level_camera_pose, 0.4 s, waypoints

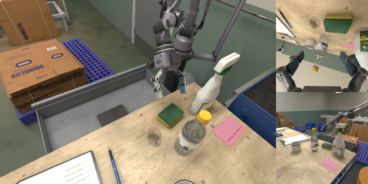R 141 384 333, 21 67 -71, 83 26 49, 106. Camera 1430, 4 74 67, 100 -6 0
R535596333521567429583526549106

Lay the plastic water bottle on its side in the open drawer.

R541599321526563427594500533106
